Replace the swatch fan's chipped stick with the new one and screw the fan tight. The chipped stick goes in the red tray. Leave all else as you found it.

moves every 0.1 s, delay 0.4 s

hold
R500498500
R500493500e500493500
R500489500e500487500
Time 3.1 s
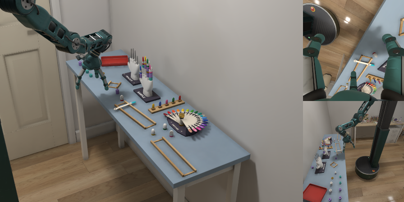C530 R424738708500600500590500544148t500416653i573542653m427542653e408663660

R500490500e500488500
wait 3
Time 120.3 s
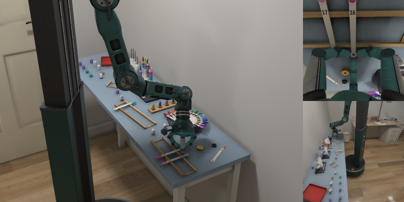C530 R531766610500600500502500600020t500482636i516509637m484509637e472681614

R502484538500457500500
R502494542500452500500
R503499542500451500500
R503500542501450500500
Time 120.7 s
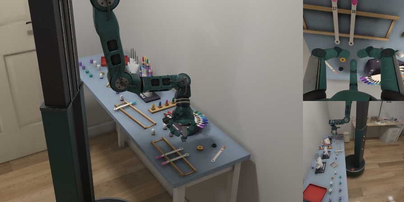C530 R531752614500600500484500599020t500482636i516509637m484509637e467682613

R503500543501450500500
R502501543501450500500
R502501543501451500500
R503501542501452499500
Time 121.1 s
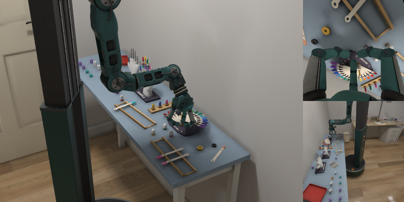C530 R531749632500600499423500564020t500482636i516509637m484509637e461683612

R503506534502461499500
R502513524502472500500
R501516513501485500500
R501516504501495500500
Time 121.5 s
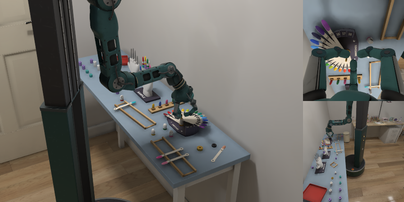C530 R532749650500600499400500495020t500482636i516509637m484509637e460683613

R500516500
R499515500
R500511500
R500507500
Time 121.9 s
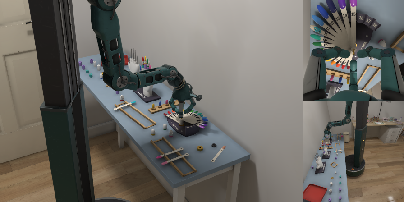C530 R533755659500600500408500460020t500482636i516509637m484509637e463683615

hold
hold
hold
Rt500505500i496497500m505497500
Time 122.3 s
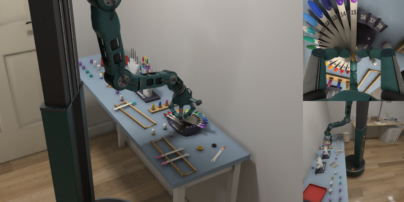C530 R532760659500600500408500460020t500482636i516509637m484509637e465682616

R500501499
Ri496497500
R500501500t500504500i495497500m505497499
Rt500499500i500500499m505497500
Rt500500499i499499499m501500500
Rt500501499i498499498m502499498
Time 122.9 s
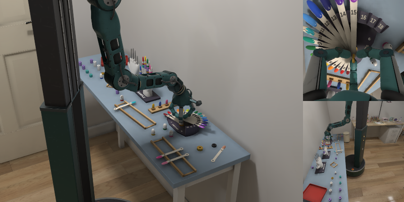C530 R532761659500600500408500460014t500485636i514508637m487507637e465682616

Rt500501499
R500500500
R500497500
R500493500
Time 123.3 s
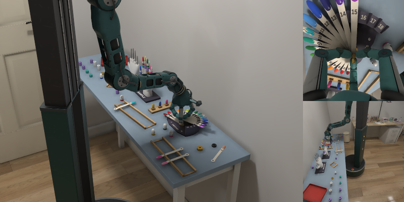C530 R532761659500600501408500461011t500485637i513508637m490506638e465682616

R500489500
R500487500
R500486500
R500485500
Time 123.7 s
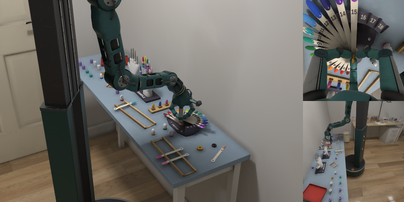C530 R532761659500600500408500460011t500485636i513507637m490506637e465682616

R500486500
R500488500
R500493500
hold
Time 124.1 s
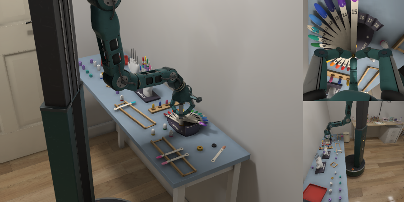C530 R532755659500600500408500461011t500485636i513507637m490506637e463683615

hold
R498498491500512500500
R496496482500525500500
R495497474500536500500
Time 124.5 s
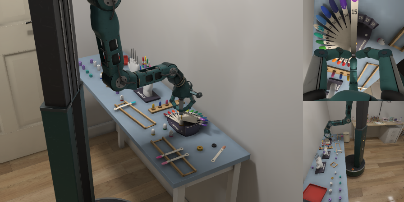C530 R532750659500600501408501460011t500485636i513507637m490506637e463683614

R494499469500544501500
R494500467499548500500
R494501467499548500500
R493501467499548500500
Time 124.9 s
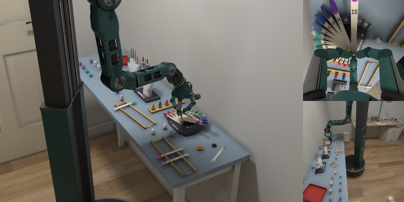C530 R532750657500600501404500472011t500485636i513507637m490506637e461683613

R493500467499549501500
R493500467500548501500
R494503467500547500500
R494513469499545501500
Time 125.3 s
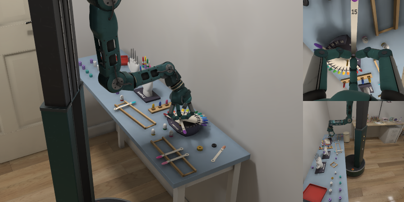C530 R529749641500600501410500544011t500485636i513507637m490506637e459683612

R495523473499539501500
R497531484499524501500
R499534495
R499527500500501500500
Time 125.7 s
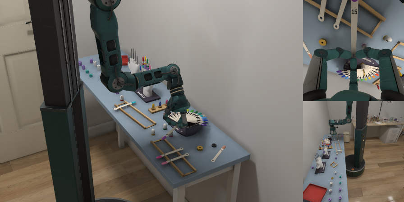C530 R527750627501600501462499592011t500485636i513507637m490506637e461683612

R499517500
R500509500
R501506500m501500500
Ri499500500
